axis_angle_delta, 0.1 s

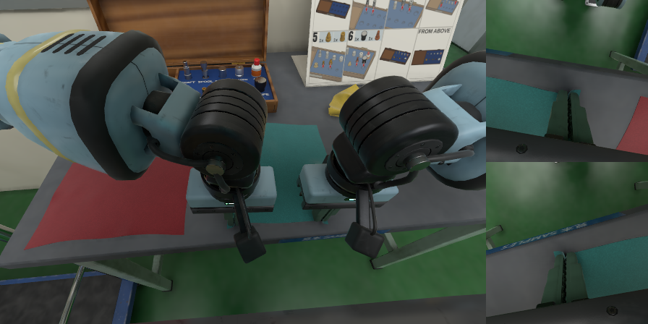R 364 -152 13, 1 0 -100, 4 100 0, 2. L 366 0 13, -1 0 -100, 4 100 0, 2. Base. Head -4 53. Camera 230 -5 356, 60 -4 -80, -7 -100 0

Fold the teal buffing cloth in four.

right position: 0.0 0.1 -0.3; rotation: -0.36 0.76 0.55 0.1; gripper: 0.3
left position: 0.0 -0.1 -0.3; rotation: -0.17 0.91 -0.39 0.2; gripper: 0.2
base: 0.0 0.0 0.0
